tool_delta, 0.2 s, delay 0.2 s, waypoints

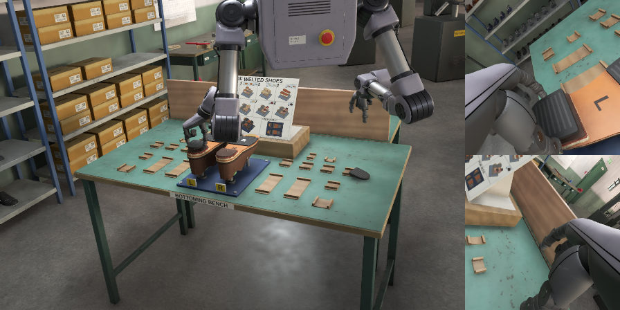R 485 617 1751, 0 99 16, -23 -16 96, 55, tips 15 -1 124, 25 94 125, 5 43 74, -11 40 66, -27 38 59. L -198 664 1679, -1 100 -2, 94 0 -33, 42, tips 15 -8 124, 24 -86 126, 5 -44 65, -12 -41 58, -27 -39 53. Base. Camera 837, -3 40 92, 100 7 0

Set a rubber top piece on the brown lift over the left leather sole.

R500500500500500500501t500500500i500501500m500500499r500500500l500500500 L500500503499500500485t501494500i499506500m500500500r500500500l500500500 B500500500
